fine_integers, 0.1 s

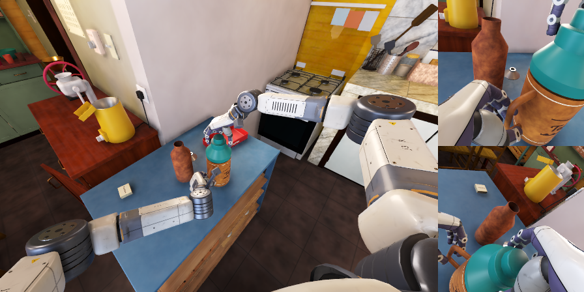R 621 -221 1002, 0 0 -100, 61 79 0, 73, tips 15 2 125, 24 90 126, 6 91 125, -10 40 65, -21 39 60. L 555 -156 862, 34 -62 -71, -88 -48 0, 18, tips 15 -31 124, 21 -63 125, 4 -63 126, -12 -64 122, -28 -66 110. Base. Head -21 43. Camera 127 -30 1471, 68 -26 -68, -36 -93 0
62115,-22119,100156,10061,29759,-69,7314,1500,246,12452,2377,9049,12570,648,9069,12523,-967,4048,6546,-2129,3864,5956,55469,-15596,86208,22226,-13239,9221,1773,1471,-3054,12421,2114,-6316,12533,382,-6337,12554,-1247,-6432,12202,-2794,-6623,10956,0,0,0,-3678,7469

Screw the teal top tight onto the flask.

62144,-22066,100044,3825,31188,-77,7312,1493,261,12452,2377,9090,12570,650,9056,12525,-973,4054,6528,-2055,3876,5965,55480,-15594,86217,22221,-13239,9218,1774,1477,-3044,12424,2112,-6371,12529,372,-6331,12512,-1249,-6425,12205,-2787,-6606,10954,-2,-1,3,-3666,7470
